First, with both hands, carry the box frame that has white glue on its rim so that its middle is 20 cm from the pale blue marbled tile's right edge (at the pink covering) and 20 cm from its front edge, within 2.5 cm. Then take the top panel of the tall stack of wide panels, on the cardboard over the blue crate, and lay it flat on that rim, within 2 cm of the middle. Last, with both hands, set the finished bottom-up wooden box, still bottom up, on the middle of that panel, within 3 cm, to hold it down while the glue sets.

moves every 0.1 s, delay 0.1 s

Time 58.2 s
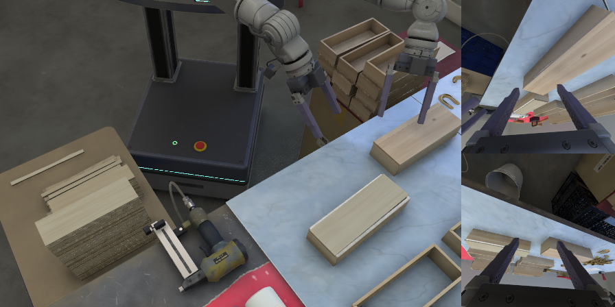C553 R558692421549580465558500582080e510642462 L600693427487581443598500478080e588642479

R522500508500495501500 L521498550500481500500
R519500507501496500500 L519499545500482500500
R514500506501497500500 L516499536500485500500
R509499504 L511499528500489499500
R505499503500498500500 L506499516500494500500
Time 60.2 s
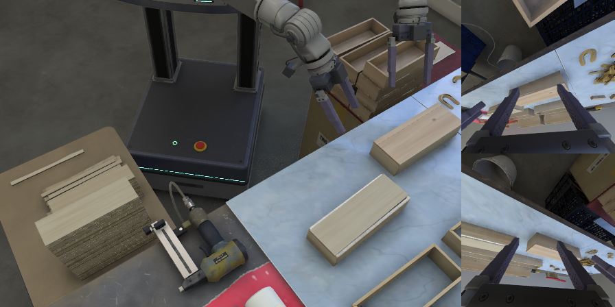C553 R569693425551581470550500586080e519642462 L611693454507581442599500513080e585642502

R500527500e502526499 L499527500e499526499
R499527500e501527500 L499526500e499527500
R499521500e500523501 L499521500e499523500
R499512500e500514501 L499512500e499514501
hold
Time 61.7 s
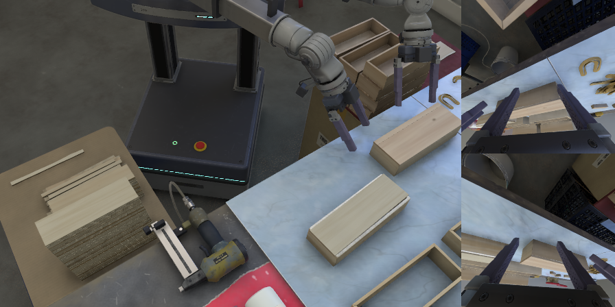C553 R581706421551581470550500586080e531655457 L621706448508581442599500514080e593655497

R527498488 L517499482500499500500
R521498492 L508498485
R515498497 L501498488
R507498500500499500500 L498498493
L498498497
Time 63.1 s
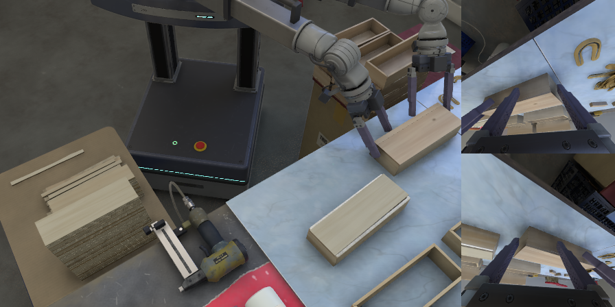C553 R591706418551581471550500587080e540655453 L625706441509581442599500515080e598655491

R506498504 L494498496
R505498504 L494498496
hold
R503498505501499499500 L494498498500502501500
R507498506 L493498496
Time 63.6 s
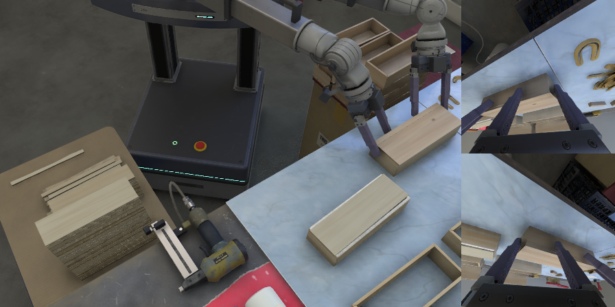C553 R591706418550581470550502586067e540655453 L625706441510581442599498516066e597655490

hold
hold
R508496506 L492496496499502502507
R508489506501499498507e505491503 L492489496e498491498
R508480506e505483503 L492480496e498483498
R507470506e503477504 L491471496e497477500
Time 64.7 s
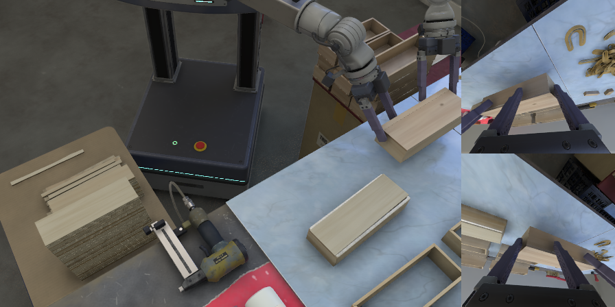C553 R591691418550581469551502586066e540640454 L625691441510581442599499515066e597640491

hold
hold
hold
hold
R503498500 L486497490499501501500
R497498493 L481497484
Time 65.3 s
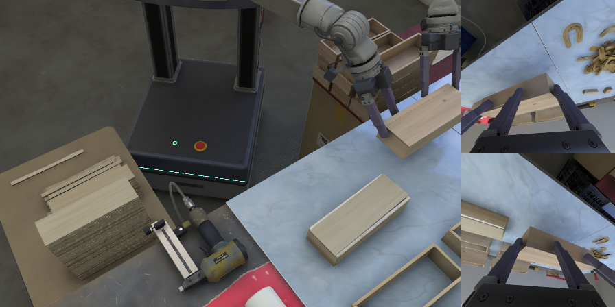C553 R591689418550581469551502586066e541638453 L626689441510581442599499515066e597638490

R489498484 L473497474
R484497477501498498500 L467497467499501502500
R479497470 L462497461
R476497466501497498500 L459497457499500502500
R474498464 L457497455
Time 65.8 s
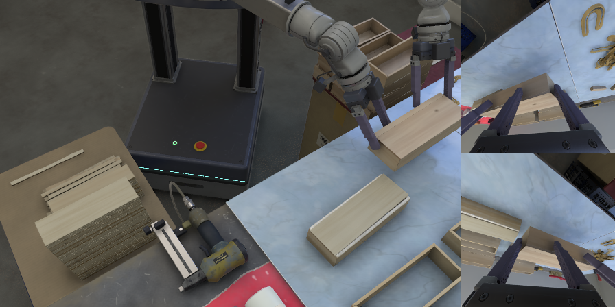C553 R581689406550581470549501587066e531638441 L616689430512581443598498517066e587638480

R474498464 L457497455499500502500
R474498464501498499500 L457497455
R474497464 L457497455
R474497464501497498500 L457497455499500502500
R474497464 L457497455
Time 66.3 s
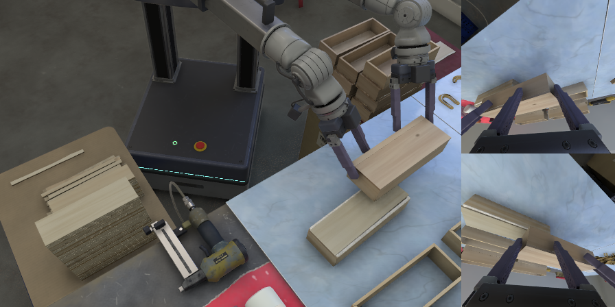C553 R566689387551581472547501588066e518638423 L600689411513581443598498519066e574638465

R474497463501497498500 L457497455499500502500
R474497465 L458497455
R477497468 L461497458498501502500
R480498472501498499500 L464497463498501502500
R487498480 L471497470
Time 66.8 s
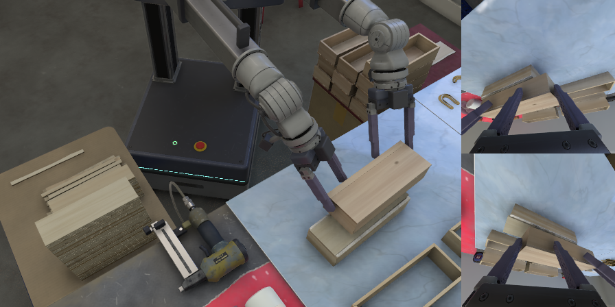C553 R551689368552581473545501589066e506638406 L584689394514581444598497521066e562638450

R492497487 L477497477
R499497496 L484497485499501502500
hold
hold
L492497496
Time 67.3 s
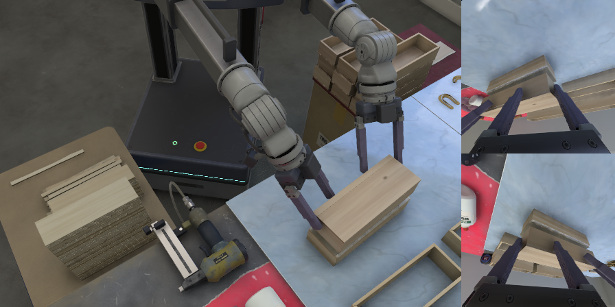C553 R546689362552581473545501589066e502638401 L579689387515581443598498522066e558638445

hold
R507499506 L492499496
R508505507e504507503 L492505496e499507498
R508510507e504513503 L492510496e499513498
R508511507e504514503 L493512496e499514498
R508506506e504509503 Le499509498
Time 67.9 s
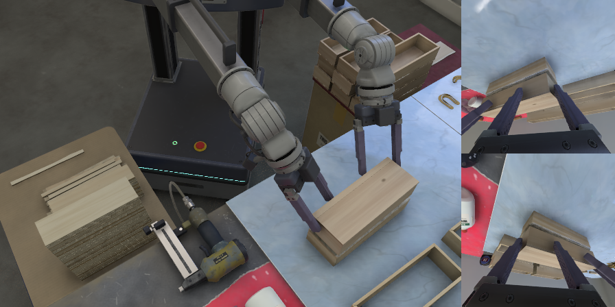C553 R546693362551581473545501589066e502642401 L579693387514581444597498522066e558642445

hold
hold
R507497506501499498514 L493498496499501502514
R503497503 L497498499
R499498500 L501498502
R496498498501499499500 L504498505
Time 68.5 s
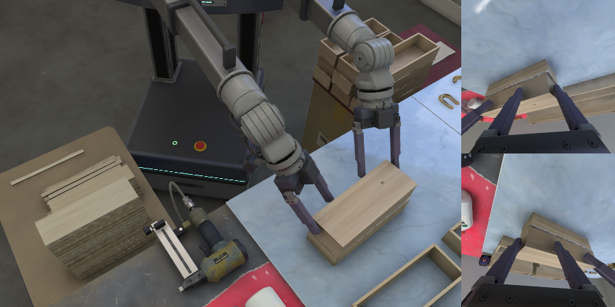C553 R547693362553581474544500590079e502642401 L579694387513581443598499522074e559642445

R491498496 L505498507
R488498501 L501497511
R483497505 L498497516499500500500
R476496511499500498500 L495495525498500499500
R470494515498500497500 L492494532496500499500
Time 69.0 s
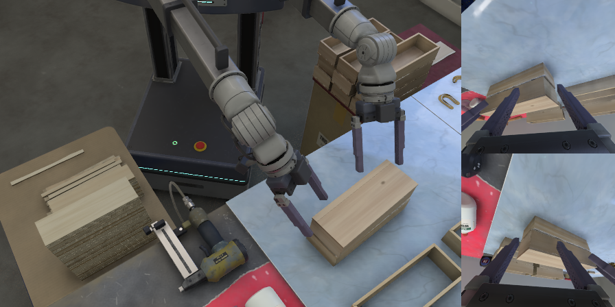C553 R540693362553581474544500590080e496642401 L580693393513580442598500521080e559642452

R466490521497500494500 L488490538494500498500
R466487523496500492500 L485487539492500498500
R469483524496500490500 L483483536490500498500
R475483522495500490500 L484482529489500498500
R482485518496500492500 L488484518491500498500
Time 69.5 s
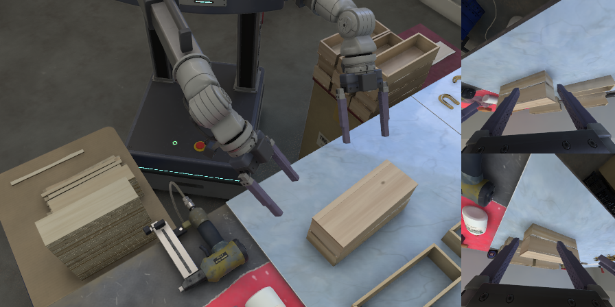C553 R526688372563572470544500590080e478643415 L573688409515572432598500521080e551643474

R488487513497500494500 L493487510493500498500
R493492507498500496500 L497492503
hold
hold
hold
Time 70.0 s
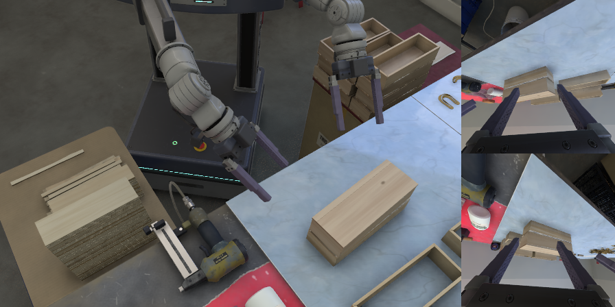C553 R523684376567567468544500590080e473642420 L572685412516567428598500521080e549642479

hold
hold
hold
hold
hold
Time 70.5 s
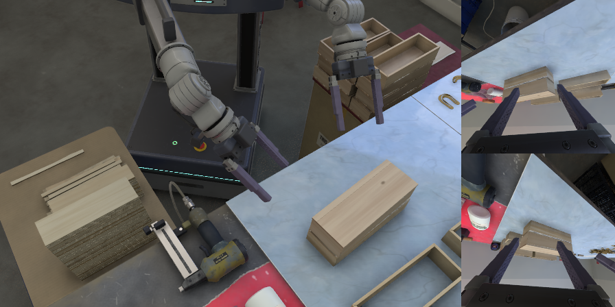C553 R523685376567567468544500590080e473642420 L572685412516567428598500521080e549642479

hold
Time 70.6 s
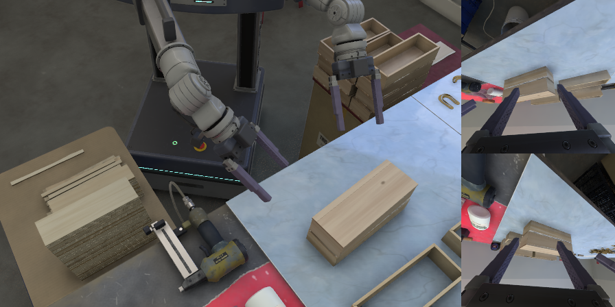C553 R523685376567567468544500590080e473642420 L572685412516567428598500521080e549642479

hold
hold
hold
hold
hold
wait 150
done
